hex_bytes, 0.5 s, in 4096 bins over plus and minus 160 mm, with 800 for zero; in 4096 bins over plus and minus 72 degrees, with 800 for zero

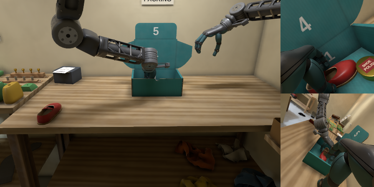R 321 193 1018, -18 98 -1, -98 -18 -3, 63, tips 15 8 124, 21 85 125, 4 85 125, -12 86 121. L 56 359 1051, 1 97 26, -1 26 -97, 51, tips 15 -12 125, 21 -79 126, 4 -78 126, -12 -78 121. Base. Camera 397, 0 37 93, 100 0 0

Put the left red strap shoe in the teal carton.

80080080080080080058D8008008008008008008008008008008008007207E130B7A58258791837FF8B97FF80172D7F380071E7F37FF72B803800800800
